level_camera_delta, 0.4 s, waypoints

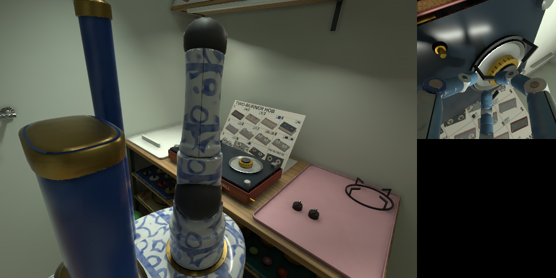R 4 400 896, 2 78 62, -2 -62 78, 29, tips 0 -23 146, 19 11 146, -19 11 146. Base. Camera 527, 2 38 92, 100 -4 0

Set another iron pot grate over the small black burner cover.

R502477496500500500501t500500499i500500500m500500500 B500500500
